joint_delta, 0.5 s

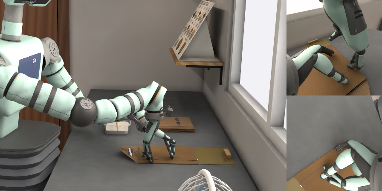R joints 74 3 -44 54 88 -119 -110, 567 56 45, 56 25 -79, -73 -31 -62, 81, tips 13 -10 103, 18 89 104, 4 90 105. L joints 29 22 -22 101 45 -69 68, 549 82 19, 9 -54 -84, -100 -7 -6, 81, tips 13 11 103, 18 -89 104, 3 -88 106. Torso joints 225. Base. Camera 751 -1492 606, -16 96 -23, 99 17 3

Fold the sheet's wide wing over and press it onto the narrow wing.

R478522531518518528430500t500500500i500500500m499503500 L590493510328495626413500t500500500i500500500m498500501 B500500500
